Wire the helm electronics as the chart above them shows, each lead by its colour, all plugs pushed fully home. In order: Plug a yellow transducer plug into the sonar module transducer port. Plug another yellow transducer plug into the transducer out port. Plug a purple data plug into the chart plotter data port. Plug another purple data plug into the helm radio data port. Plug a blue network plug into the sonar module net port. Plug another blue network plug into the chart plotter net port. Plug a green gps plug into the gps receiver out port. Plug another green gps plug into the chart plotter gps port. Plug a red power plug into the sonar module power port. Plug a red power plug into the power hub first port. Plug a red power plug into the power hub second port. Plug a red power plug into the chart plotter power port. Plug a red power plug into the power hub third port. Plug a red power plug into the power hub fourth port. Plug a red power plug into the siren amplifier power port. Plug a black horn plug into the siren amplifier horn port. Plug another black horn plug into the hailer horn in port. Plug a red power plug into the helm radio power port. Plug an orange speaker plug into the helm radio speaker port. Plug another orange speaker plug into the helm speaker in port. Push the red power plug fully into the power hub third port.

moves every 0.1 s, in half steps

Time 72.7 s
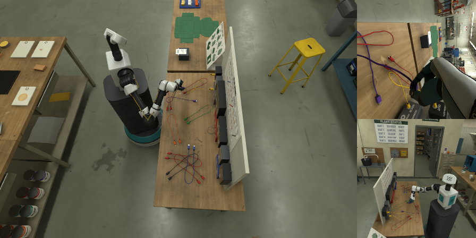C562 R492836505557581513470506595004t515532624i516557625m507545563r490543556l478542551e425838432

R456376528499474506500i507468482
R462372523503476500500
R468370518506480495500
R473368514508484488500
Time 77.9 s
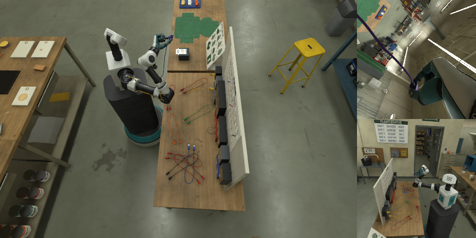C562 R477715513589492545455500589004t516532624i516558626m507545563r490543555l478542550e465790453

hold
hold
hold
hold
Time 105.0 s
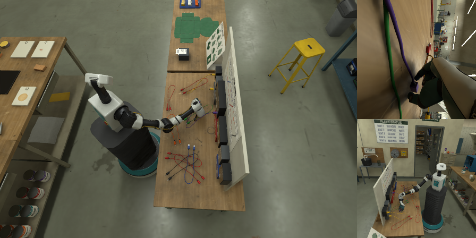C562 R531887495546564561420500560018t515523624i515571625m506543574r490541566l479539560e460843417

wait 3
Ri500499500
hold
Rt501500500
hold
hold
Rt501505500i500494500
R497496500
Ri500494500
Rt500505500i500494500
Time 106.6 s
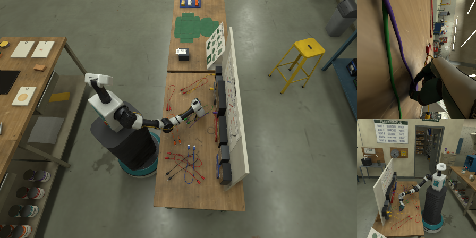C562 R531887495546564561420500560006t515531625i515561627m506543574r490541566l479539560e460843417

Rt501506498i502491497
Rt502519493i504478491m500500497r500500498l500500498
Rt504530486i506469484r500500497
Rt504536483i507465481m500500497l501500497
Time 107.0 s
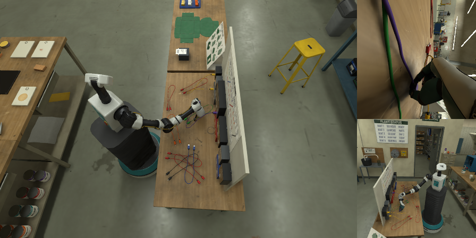C562 R531887495546564561420500560004t515532624i516558626m506543573r490541565l479539559e460843417

Rt503528488i505472486m500500497r500500497l501501497
Ri505471486m500500497r500500497
Rt504524491i505474488m500500497l500500498
Rt504527489i505471486m500500497r500500497l500500498
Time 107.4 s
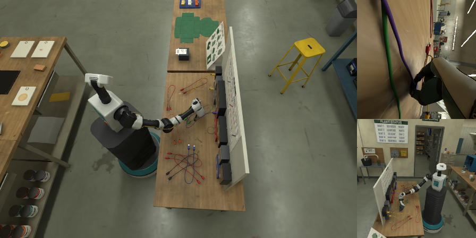C562 R531887495546564561420500560003t515533624i516559626m506544569r490541561l479540555e460843417

Rt505530486i506468483m500500497l500500498
Rt503525490i505473487m500500497r500501497l500501498
R497494500t502517494i503481492m500500497r500501497l500501498
R497480500t502515495i503483493m500500497l500501498
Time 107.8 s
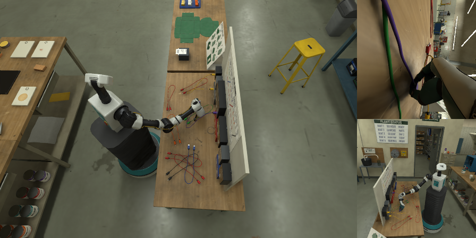C562 R531887495546564561420500560003t515533624i516558626m506544565r490541558l479540553e460843417

R497462497499500498500r499501498
R497444487489500493500m500501498l500501499
R497436471477502488500r499501499
R498428450462506479500t503516495
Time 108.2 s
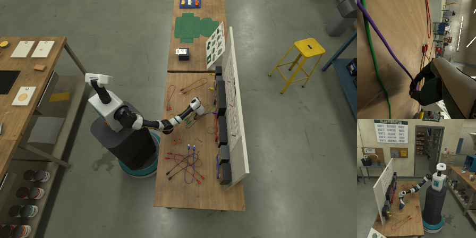C562 R531878492549567556420508560004t515532624i516558626m506545563r490542556l478541551e459844414

R500426433452510472500
R500424423445516467500t503520493i503480492r500501500
R499424419443520464500t503524491i504477490
R494424415444524463500t503527489i505474488
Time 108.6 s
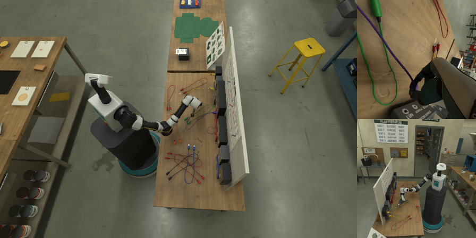C562 R532864476568569527432545558004t515532624i516558625m506545563r490543556l478542551e456847412

R491426412447528463500t504530487i506471485
R490428408447530463500t504533485i506468483
R492432401446532464500t505534484i507466481
R497442397445534467500
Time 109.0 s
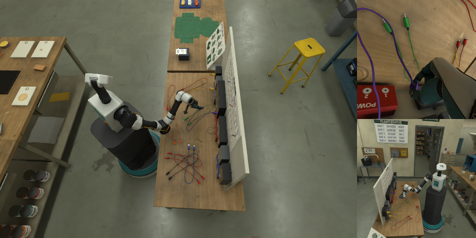C562 R532850456585552490458578547003t515533624i516558626m506545563r490543556l478542551e452850418

R502452393446536471500
R511464392444536475500
R519472390443536479500
R529480389441538484500
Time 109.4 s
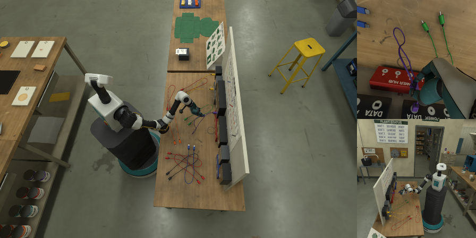C562 R533842436586530458479594526003t515533624i516558625m506545563r490543556l478542551e450851419

R539484392443536487500
R544492411453530492500
R547498434463522496500
R545504464479512499500
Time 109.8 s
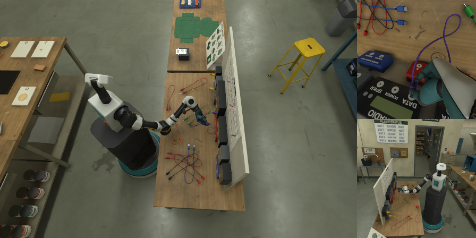C562 R542839414574503432489599493003t515533624i516558625m506545563r490543556l478542551e455848415

R540508486
R530508496
R520506499t503527489i505473487r500500499
R510502500t502519493i503481492m500501499r500501499l500501499
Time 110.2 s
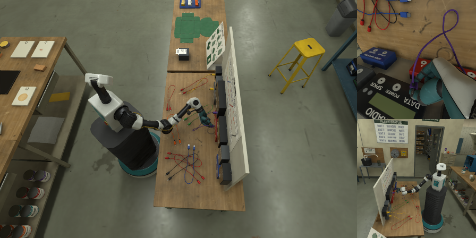C562 R549841412572500431489599489003t515533624i516558626m506545563r490543556l478542551e458845416

Rt502515495i503483494
hold
Rm500499500
hold
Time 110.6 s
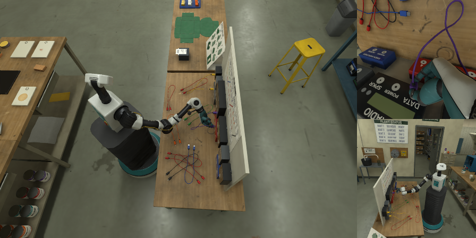C562 R550841412573501431489599489005t515532624i517559626m506546562r490544555l478543550e458845416

hold
R502496499505498493500
R503494497511496488500
R503494497513496487500
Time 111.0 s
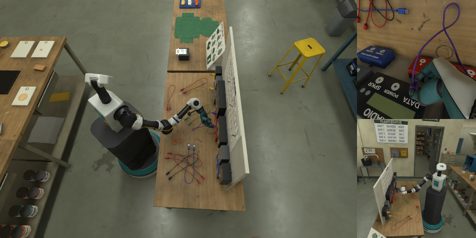C562 R550841412573500432493599493004t515532624i517559626m506545562r490544555l478543550e458846414

R503494497510498490500
hold
hold
hold
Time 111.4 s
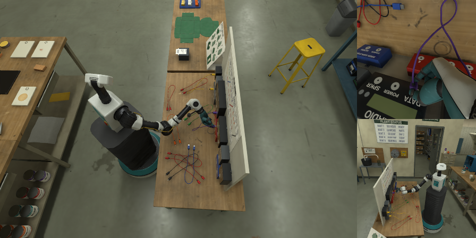C562 R551841412574500433497600497004t515532624i517559626m506545562r490544555l478543550e458846413

hold
R497496500500498497500
R500496500507496492500
R500496500510496487500
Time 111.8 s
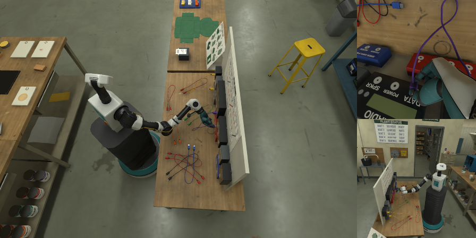C562 R551841412575499434499600498004t515532624i517559626m506545562r490544555l478543550e457847412

R503496500
R504498499
R506496501
R504496499
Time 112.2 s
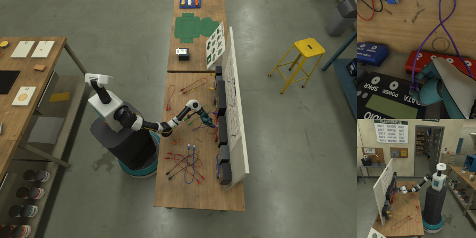C562 R553841412575498434503600501004t515532624i517559626m506545562r490544555l478543550e457847410

R504496499t503516495m500500501r500499501l501499501
R504494499
R504494499t503517495i502482493
R507494499t503520493i503479491
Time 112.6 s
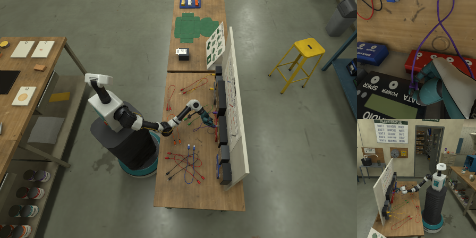C562 R554841412575499434503600501004t516532624i517559626m506545563r490543556l478542551e458846411

R509496498t503524491i504475489
R509494498t502527489i503472486
R509496498t502531486i502469483
R509494498t503534484i506466482
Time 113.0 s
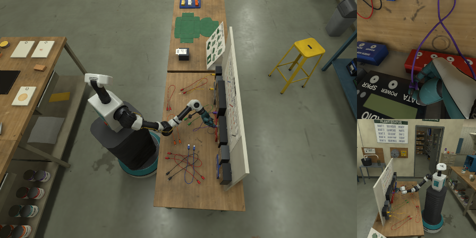C562 R555841412575499434503600501003t517533624i516558626m506545563r490543556l478542551e458846411

R497496500i507466481
hold
hold
hold
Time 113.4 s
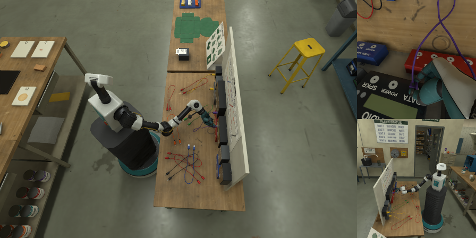C562 R555841412575498434503600501003t516533624i516558626m506545563r490543556l478542551e458846411

hold
hold
R500492500
R504490499500500503500
R507490499499500506500
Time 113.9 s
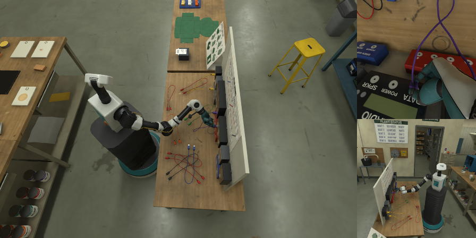C562 R555841412575500434501600501003t517533624i516558626m506545563r490543556l478542551e458846411

R510490500
R511492501
R513492500
R516490500
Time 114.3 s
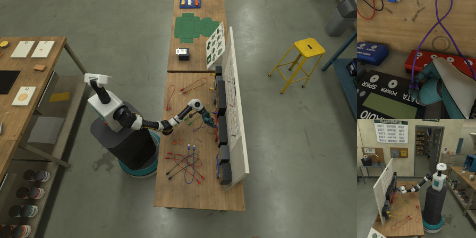C562 R555841412575501434500600501003t517533624i516558626m506545563r490543556l478542551e459844413

R517490499
R520490499
R517490499
R517490499
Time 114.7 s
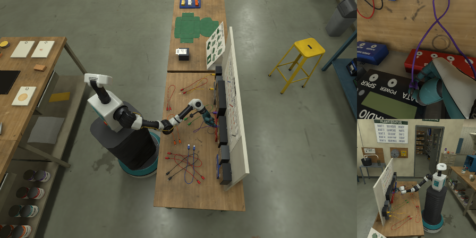C562 R557841412575501434499600501003t518533624i516558626m506545563r490543556l478542551e460843414

R520490499
R524488498
R524488498
R501500502500500500500
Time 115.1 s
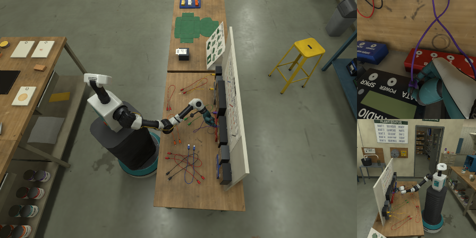C562 R557841412575501433499600501002t520535623i516559626m506545563r490543556l478542551e461842414

hold
hold
hold
hold
hold
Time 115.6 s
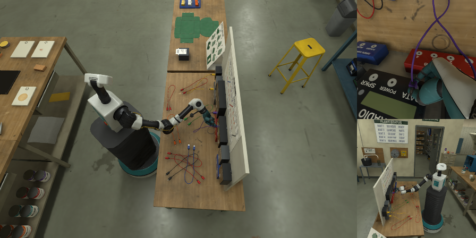C562 R557841412574501433499600501003t520534624i516559626m506545563r490543556l478542551e460843414

R498498501500500500500
hold
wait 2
R497496500
hold
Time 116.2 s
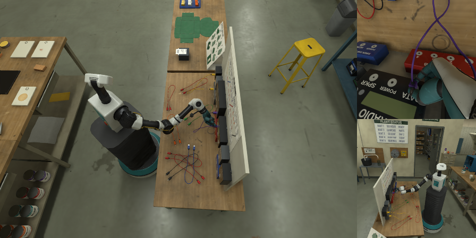C562 R557841412574501433499600501003t519534623i516559626m506545563r490543556l478542551e460843414

hold
hold
R497496500
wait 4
Rt500519493i504479492
R501498502t500502500i500498500
R503500500t500498500i499502500
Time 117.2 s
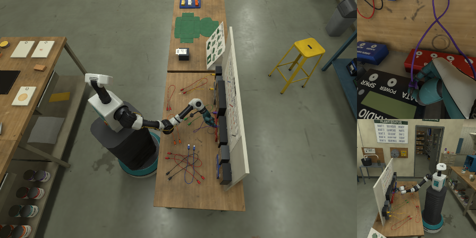C562 R557841413574501433499600501004t520533624i517560626m506545563r490543556l478542551e460843414

Rt499496500i498504500
Rt498492500i499510499m500500502r500499502l500499501
Rt496490500i499511499m500498504l500499503
Ri499507499m500499507r500498506l500499503
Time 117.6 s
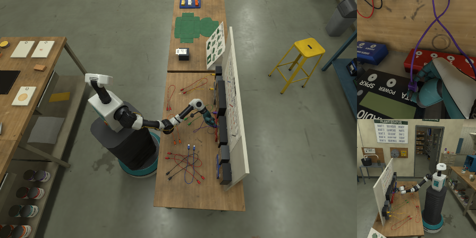C562 R558841412574501433499600501013t519527624i515566626m507545564r490542557l478541552e460843414

R496494501t497498500i500502500m500500506r500499504l501499505
Rm500500506l500500503
Rm500500502r500500502l500500503
Rm500500502r500500502l500500502
Rm500500502r500500502
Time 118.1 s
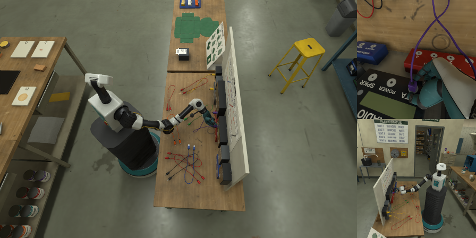C562 R557841412574501433499600501019t515523624i515571626m507543572r490541562l478540557e460843414

Rr500500502
Rr500500502l501500501
R493494508
R486490521r500499501
R476484534503498500500l500499501
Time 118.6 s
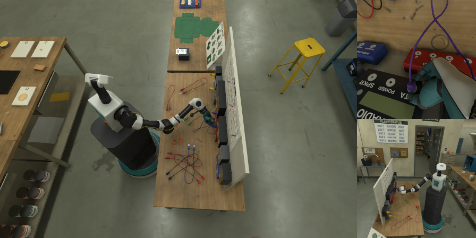C562 R557841414574501433499600501019t515523624i515571626m507543574r490541565l479540559e460843416

R467480539507494502500
R459476533517488505500
R448474521530478509500
R442476511538470513500
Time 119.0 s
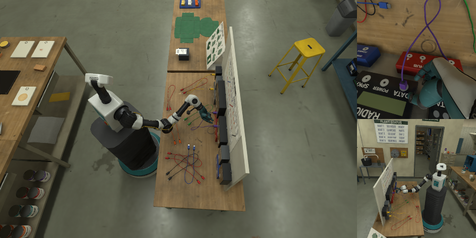C562 R549838421579511440495599512019t515523624i515571626m507543574r490540566l479539560e458845415

R440486505539466517500
R441496503538466521500
R443508499531470529500
R446516497523474535500
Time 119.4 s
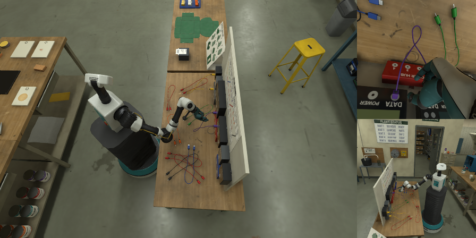C562 R540837423587531462480593532019t515523624i515571626m507543574r490540566l479539560e459845394

R445524493515476542500
R440528486509478547500
R438530480504480550500
R447524479503486546500
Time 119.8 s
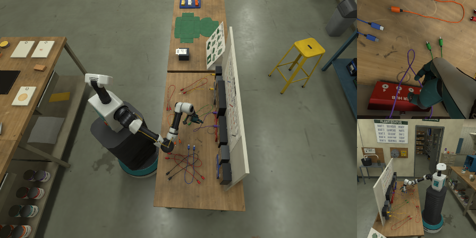C562 R527845421577561481447578533019t515523624i515571626m507543574r490540566l479539560e463830369

R459516481502490534500
R476508489501494520500
R490502498502498509500
hold
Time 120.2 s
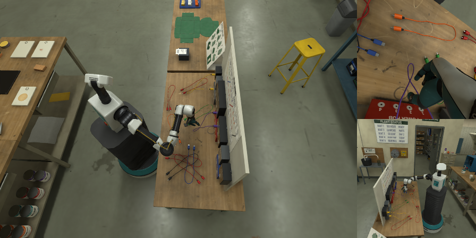C562 R521848418567572485434568530019t515523624i515571626m507543574r490540566l479539560e464817359

hold
hold
hold
hold
R500494503
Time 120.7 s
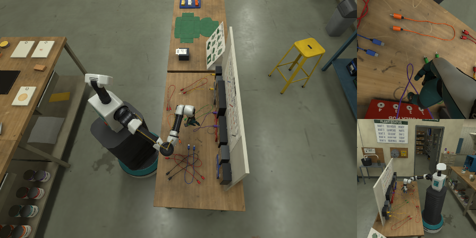C562 R521848419567573485433568531019t515523624i515571626m507543574r490540566l479539560e464817359

hold
hold
hold
hold
B497497500
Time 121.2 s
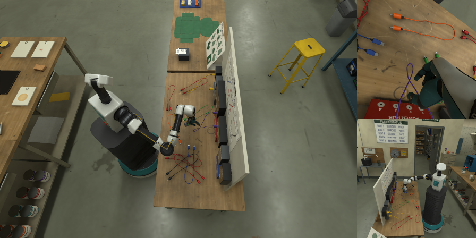C562 R521848419567573485433568531019t515523624i515571626m507543574r490540566l479539560e464818360

B492493500
B486488500
B480483500
B475478500
